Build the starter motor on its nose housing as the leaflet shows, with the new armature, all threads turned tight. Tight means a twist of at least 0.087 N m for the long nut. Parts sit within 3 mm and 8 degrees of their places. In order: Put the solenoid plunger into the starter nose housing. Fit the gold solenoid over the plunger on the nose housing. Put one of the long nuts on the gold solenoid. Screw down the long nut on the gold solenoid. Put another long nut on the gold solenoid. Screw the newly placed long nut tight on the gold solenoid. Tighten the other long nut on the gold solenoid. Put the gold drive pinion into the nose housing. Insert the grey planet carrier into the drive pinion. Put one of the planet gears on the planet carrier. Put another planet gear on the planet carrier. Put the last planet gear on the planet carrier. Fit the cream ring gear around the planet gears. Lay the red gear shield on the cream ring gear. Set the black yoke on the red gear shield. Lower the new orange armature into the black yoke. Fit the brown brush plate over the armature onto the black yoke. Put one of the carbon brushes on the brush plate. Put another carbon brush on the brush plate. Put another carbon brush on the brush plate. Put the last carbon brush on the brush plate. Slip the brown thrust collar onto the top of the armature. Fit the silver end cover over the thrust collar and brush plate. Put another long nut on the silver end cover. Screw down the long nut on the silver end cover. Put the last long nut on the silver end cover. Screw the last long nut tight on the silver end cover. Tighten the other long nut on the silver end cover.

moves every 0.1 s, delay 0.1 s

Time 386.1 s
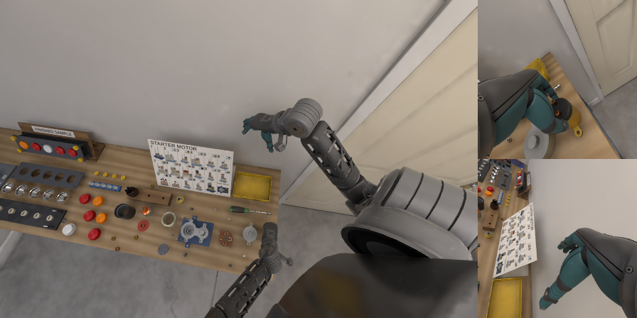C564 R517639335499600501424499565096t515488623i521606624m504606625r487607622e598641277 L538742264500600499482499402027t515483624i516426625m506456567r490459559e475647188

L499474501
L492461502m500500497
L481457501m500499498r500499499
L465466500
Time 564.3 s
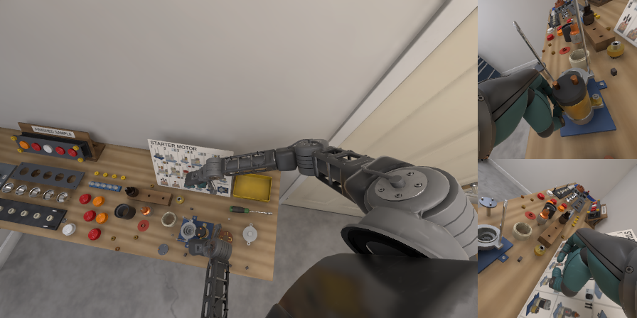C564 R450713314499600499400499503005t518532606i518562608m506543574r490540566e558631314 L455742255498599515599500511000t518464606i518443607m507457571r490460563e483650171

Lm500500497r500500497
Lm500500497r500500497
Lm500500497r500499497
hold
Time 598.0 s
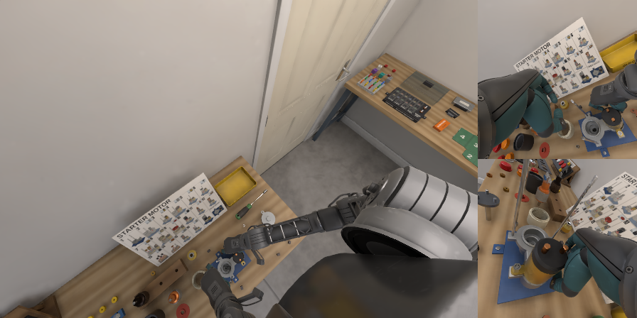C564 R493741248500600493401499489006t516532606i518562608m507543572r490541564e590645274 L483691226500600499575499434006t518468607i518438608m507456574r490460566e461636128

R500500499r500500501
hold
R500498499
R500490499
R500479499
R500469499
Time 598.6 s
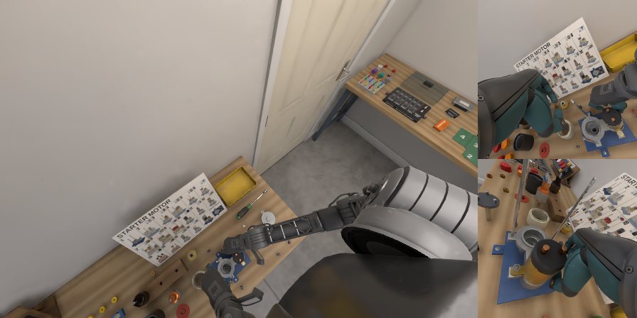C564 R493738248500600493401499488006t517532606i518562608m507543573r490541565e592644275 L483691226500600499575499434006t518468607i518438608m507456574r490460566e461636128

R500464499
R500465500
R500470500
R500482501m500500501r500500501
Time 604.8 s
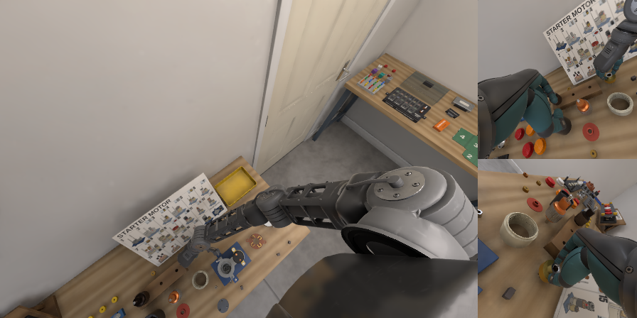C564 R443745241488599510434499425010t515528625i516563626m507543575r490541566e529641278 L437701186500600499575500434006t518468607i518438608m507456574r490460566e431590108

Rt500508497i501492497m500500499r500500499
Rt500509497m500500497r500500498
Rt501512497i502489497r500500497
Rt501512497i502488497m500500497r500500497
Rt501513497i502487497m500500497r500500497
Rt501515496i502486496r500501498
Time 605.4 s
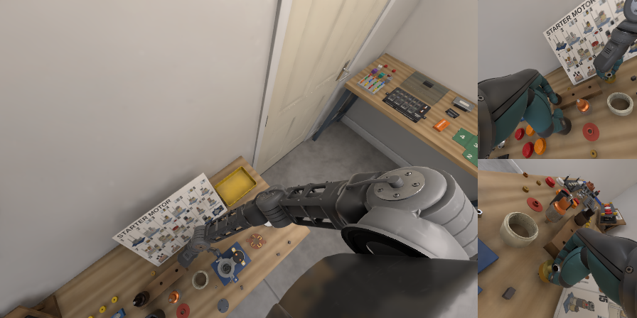C564 R443745241488599510434499425009t515529624i516562625m507543571r490541563e529641278 L437701186500600499575500434006t518468607i518438608m507456574r490460566e431590108

hold
R500498499t502518495i502485495m500500498r500501499
R500487499i502484494r500500499
R500474499t502519494i503482493m500500498r500500498
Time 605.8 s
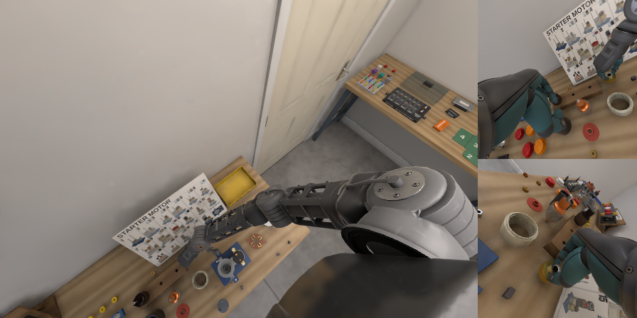C564 R443745241488599510434499425008t515529625i515561626m507544568r490542561e530641280 L437701186500600499575500434006t518468607i518438608m507456574r490460566e431590108

R499461501t502520494i503481493
R499452501t502522493i503481493m500501498
R499447501t502523492i503480492
R499446501t502524492i504478492r500501499
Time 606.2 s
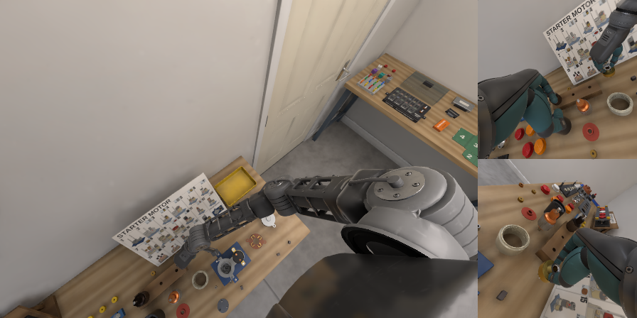C564 R443728241488599510434499425009t515529625i515561626m507544566r490542559e538641290 L437700186500600499575500434006t518468607i518438608m507456574r490460566e431590108

R499447500
R501448499500502500500t503526491i505476490m500500499
R507450497500505500500
R516454494500509500500t503527490i505474489m500500498r500500499
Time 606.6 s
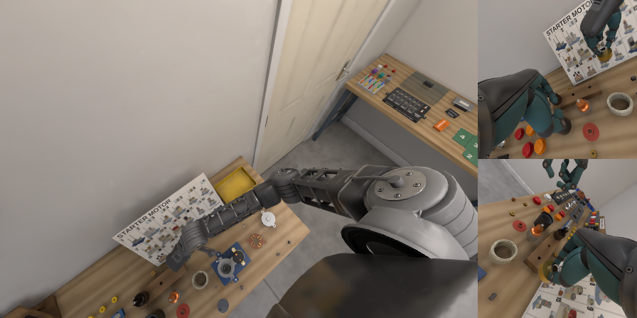C564 R444706241488599510432499426008t515530625i515561626m507545565r490543558e543640297 L437700186500600500575500434006t518468607i518438608m507456574r490460566e431590108

R530465490500511500500t503528489i505473488
R541476487500512500500t503530488i505472487r500500498
R548486485500511499500
R548489484500511500500
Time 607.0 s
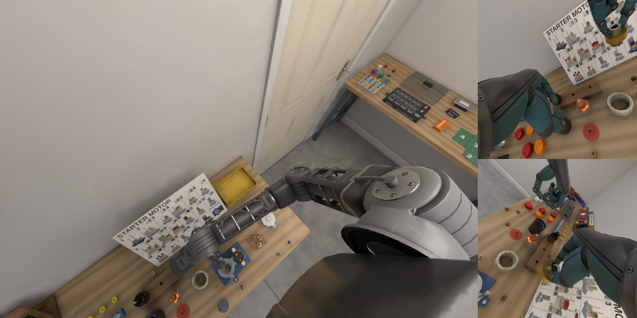C564 R458693237489599512422499438008t515530624i517561626m507545564r490543556e559643295 L437701186500600499575499434006t518468607i518438608m507456574r490460566e431590108

R548492484500511500500
R548496484500511500500
R542510487500511500500t506529489m500500499r500501500
R533526489500511500500
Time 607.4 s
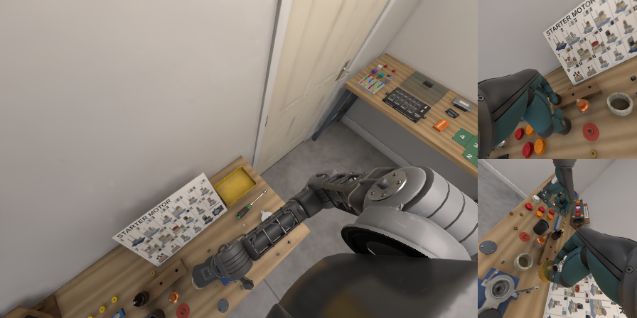C564 R478691231491599513413499451008t514530624i518561626m507545564r490543556e578644289 L437700186500600499575499434006t518468607i518438608m507456574r490460566e431590108

R519541494501508500500
R507548497501504500500e505503489
R500551500
R499550501
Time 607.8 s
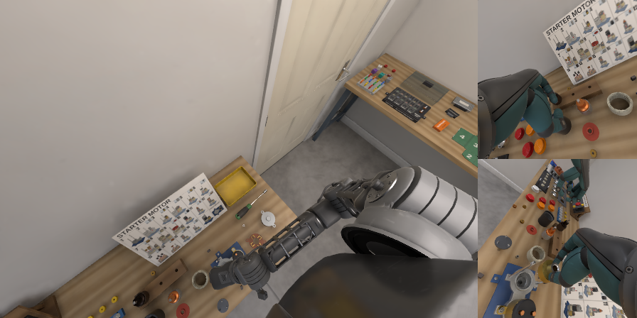C564 R484708229493599515408499460008t515530625i518561626m507545563r490543556e582645284 L437701186500600499575500434006t518468607i518438608m507456574r490460566e431590108

R501545500
R500538500
R500530500t506529489
R500522500
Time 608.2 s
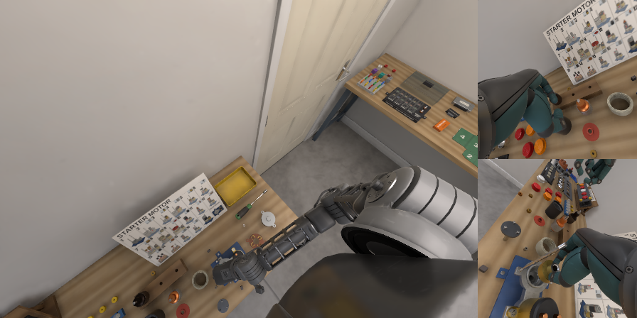C564 R484726229493599515408499460008t515530625i518561626m507545563r490543556e580647279 L437700186500600499575500434006t518468607i518438608m507456574r490460566e431590108

R500511500
R500503500
hold
hold
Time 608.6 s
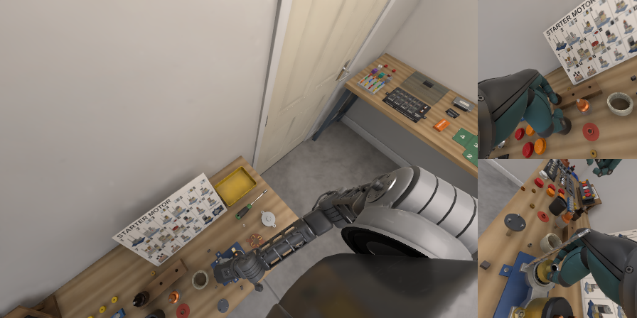C564 R484731229493599515408499460008t518530625i517561626m507545563r490543556e579647278 L437700186500600499575500434006t518468607i518438608m507456574r490460566e431590108

hold
R499500500
R499501501501500501500
R499503501
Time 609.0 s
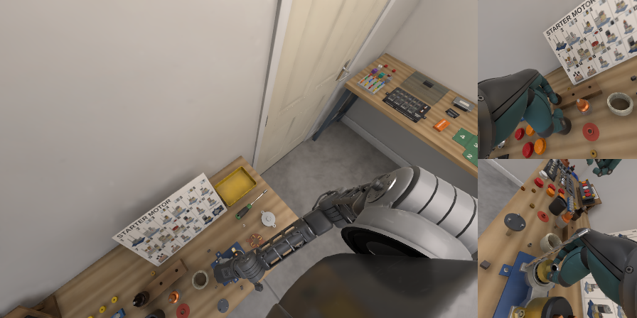C564 R484731229493599515408499460008t518530625i517561626m507545563r490543556e579647278 L437700186500600499575500434006t518468607i518438608m507456574r490460566e431590108

R501505500
R500505500
R500505500
R500505500
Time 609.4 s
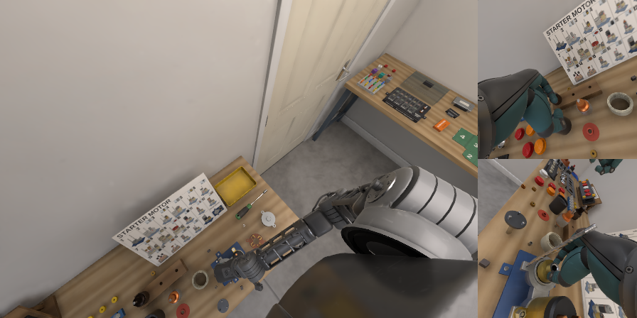C564 R484733229492598515408499460008t518530625i517561626m507545563r490543556e579647277 L437700186500600499575500434006t518468607i518438608m507456574r490460566e431590108

R500505501
R500505500
R499505500t502529489
R500505500
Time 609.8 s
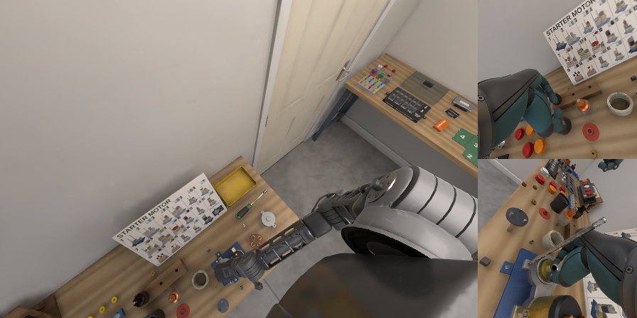C564 R484736229492598515408499460008t518530625i517561626m507545563r490543556e578648276 L437700186500600499575500434006t518468607i518438608m507456574r490460566e431590108

R500505500
R500503500
hold
hold
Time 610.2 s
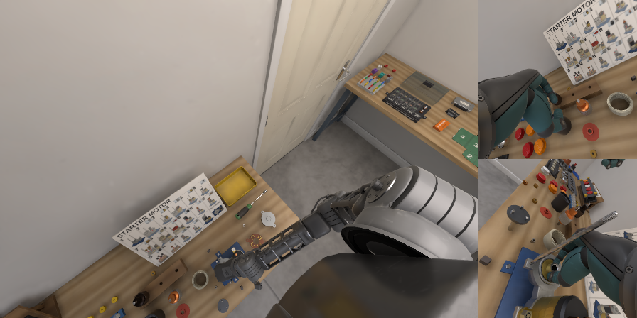C564 R484737229492598515408499460008t518530625i517561626m507545563r490543556e578648275 L437700186500600499575500434006t518468607i518438608m507456574r490460566e431590108

R500501500t501523492i502478491
Rt500508498i500492498
R500501500t500499500i500501500
Rt501497500i501503500
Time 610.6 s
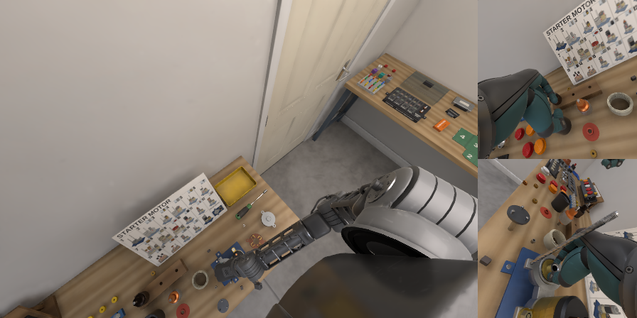C564 R484738229492598515408499460010t517528625i517562626m507545563r490543556e578648275 L437700186500600499575500434006t518468607i518438608m507456574r490460566e431590108

Rt501496500i501505500
Rt499495500i499507500m500499505r500498504
Rt497497500i498508500m500498507r500497506
Ri498506499m499499507r500497507
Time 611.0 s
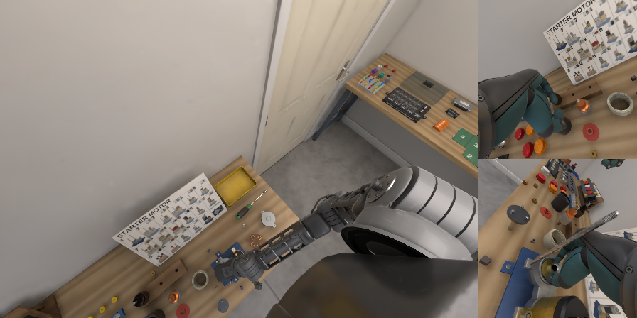C564 R484738229492598515408499460014t517526624i516566625m507543567r490541560e578648275 L437700186500600499575500434006t518468607i518438608m507456574r490460566e431590108

Rt497497500i498506500m499500506r500499505
Rt497497500i498506500m500501504r500500504
Rm500500502
Rm500500502
Rt500502499i500500501m500500501
